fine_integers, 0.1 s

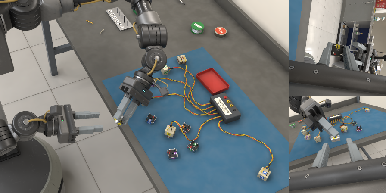R 448 338 107, 18 96 -22, 98 -18 1, 43. L 453 416 87, 44 -75 -49, -4 -56 83, 28. Camera 1160 91 1061, -58 33 -75, 46 89 4
44783,33821,10673,-15151,-12742,-12231,4259,45256,41644,8692,21141,2117,5144,2759

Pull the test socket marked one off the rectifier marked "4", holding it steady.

45572,34637,14401,-14563,-13718,-13229,4259,45058,45095,8354,22792,1856,5854,0
